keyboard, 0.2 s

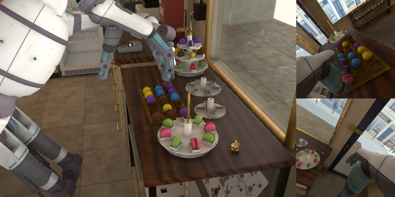R -42 261 618, -1 100 0, 100 1 3, 119, tips 21 -14 152, 30 130 154, 6 130 155. L 78 653 1412, 0 100 0, -19 0 98, 14, tips 22 -33 153, 23 -83 155, 9 -54 93. Base. Camera 1563, -2 47 88, 100 4 0

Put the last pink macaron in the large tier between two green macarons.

L> f2 x1
